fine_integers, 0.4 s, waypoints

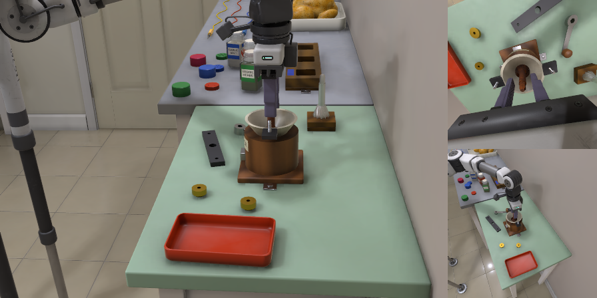R 738 -278 130, 0 0 -100, 21 98 0, 34. Camera 637 -1213 512, 1 90 -44, 100 -4 -5
73824,-27770,13010,3365,31220,4,3446

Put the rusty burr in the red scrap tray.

73761,-27762,12606,3379,31197,-35,46
